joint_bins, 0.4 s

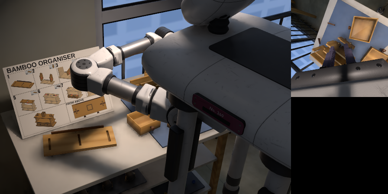R joints -31 95 82 126 79 69 54, 543 -301 223, -9 -42 -91, -52 79 -31, 26. Torso joints 622. Base. Camera -370 738 1081, 60 -55 -58, -66 -75 3

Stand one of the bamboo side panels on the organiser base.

99 100 137 126 130 106 122 60 128 128 128 128
